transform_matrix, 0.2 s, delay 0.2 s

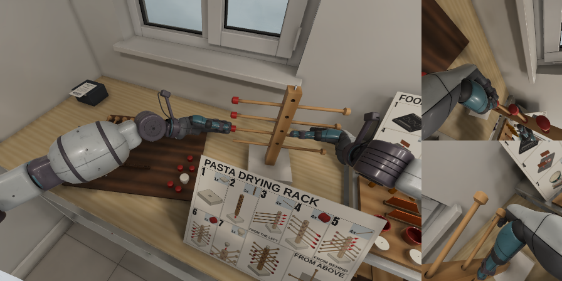R 736 -143 196, 42 82 -39, 69 -57 -45, 119, tips 21 -14 152, 30 130 153, 6 131 154. L 691 120 192, 13 -99 -1, -70 -10 70, 0, tips 22 -49 153, 33 -62 154, 8 -58 152. Base. Head 17 48. Camera 190 23 685, 64 19 -74, 29 -96 0
right matrix: 0.591 0.691 0.417 0.736 0.084 -0.566 0.820 -0.143 0.802 -0.450 -0.393 0.196; gripper: 0.119; thumb: 0.021 -0.014 0.152; index: 0.030 0.130 0.153; middle: 0.006 0.131 0.154
left matrix: 0.699 -0.703 0.135 0.691 0.091 -0.099 -0.991 0.120 0.710 0.705 -0.005 0.192; gripper: 0.000; thumb: 0.022 -0.049 0.153; index: 0.033 -0.062 0.154; middle: 0.008 -0.058 0.152
base: 0.000 0.000 0.000
head: 0.291 0.835

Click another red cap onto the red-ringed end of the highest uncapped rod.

right matrix: 0.591 0.692 0.415 0.735 0.074 -0.559 0.826 -0.133 0.803 -0.457 -0.382 0.196; gripper: 0.118; index: 0.030 0.130 0.154; middle: 0.007 0.121 0.157
left matrix: 0.700 -0.703 0.125 0.690 0.088 -0.088 -0.992 0.111 0.708 0.706 0.001 0.193; thumb: 0.022 -0.055 0.151; middle: 0.009 -0.058 0.153
